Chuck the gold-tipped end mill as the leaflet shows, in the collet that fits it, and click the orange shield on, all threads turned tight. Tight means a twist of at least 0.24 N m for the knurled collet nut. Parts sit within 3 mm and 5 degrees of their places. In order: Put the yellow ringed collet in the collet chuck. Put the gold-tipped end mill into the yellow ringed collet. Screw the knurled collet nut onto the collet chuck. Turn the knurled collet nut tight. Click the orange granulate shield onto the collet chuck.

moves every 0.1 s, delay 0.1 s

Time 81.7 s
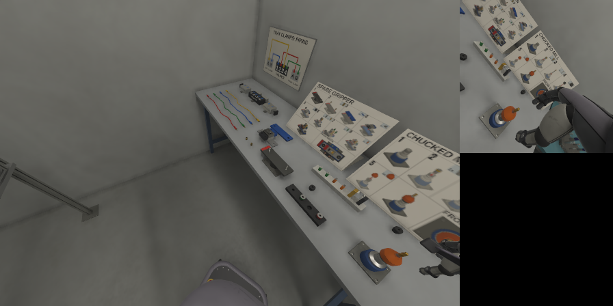C549 R609601261500600501585500553053t513507605i520572605m505572605r491534555e593583177

hold
hold
R499499501
hold
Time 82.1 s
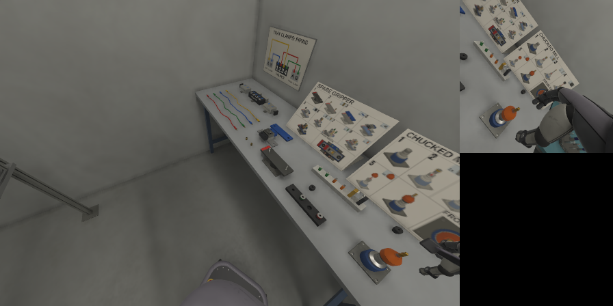C549 R609601261500600501585500553053t513507605i520572605m505572605r491534555e593583177

hold
hold
hold
hold
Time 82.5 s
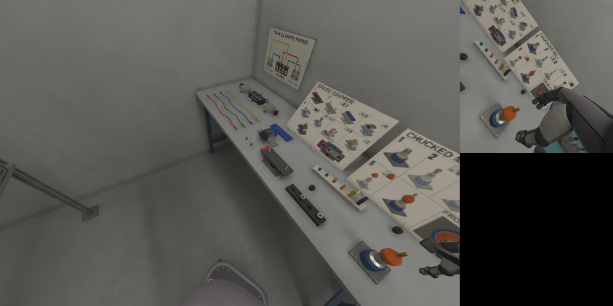C549 R609601261500600501585500553053t513507605i520572605m505572605r491534555e593583177

done
